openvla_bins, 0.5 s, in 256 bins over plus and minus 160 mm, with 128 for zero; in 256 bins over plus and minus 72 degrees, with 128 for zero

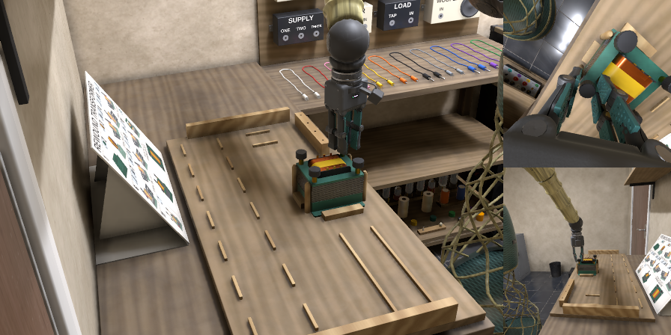R 208 -60 1254, 5 87 50, -82 32 -48, 27. Camera 728, -5 -86 -51

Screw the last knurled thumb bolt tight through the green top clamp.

127 127 128 129 134 131 27
